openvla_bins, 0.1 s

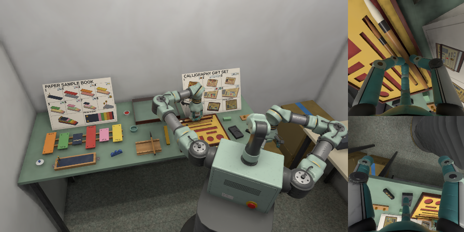R 511 166 1388, -1 74 67, -100 -5 3, 142, tips 0 -82 147, 71 41 147, -71 41 147. L 141 18 1644, -1 74 67, -25 -65 72, 9, tips 0 17 146, 8 -7 144, -7 -7 144. Base. Camera 1159, 1 -74 -67

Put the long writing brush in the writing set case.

128 128 128 128 128 128 255 128 128 128 128 128 128 128 128 128 128 128 128 128 128 128 0 128 128 128 128 128 128 128 128 128 128 128 128
